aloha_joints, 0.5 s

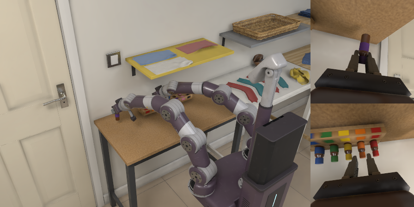R joints -29 29 19 56 -31 32 41, 660 73 106, 77 11 -63, -14 99 0, 28. L joints 16 23 13 73 19 23 -24, 664 330 106, 76 8 -65, -11 99 0, 24. Torso joints 411. Base. Camera -606 872 1027, 71 -45 -54, -55 -84 -2
[0.275, 0.402, 0.224, 1.280, 0.340, 0.394, -0.422, 0.25, -0.505, 0.501, 0.328, 0.969, -0.545, 0.554, 0.712, 0.30, 0.411, 0.000, 0.000, 0.000]

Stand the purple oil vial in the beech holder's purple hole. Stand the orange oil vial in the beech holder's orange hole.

[0.271, 0.398, 0.224, 1.285, 0.333, 0.391, -0.413, 0.21, -0.507, 0.473, 0.332, 0.992, -0.541, 0.561, 0.709, 0.34, 0.411, 0.000, 0.000, 0.000]
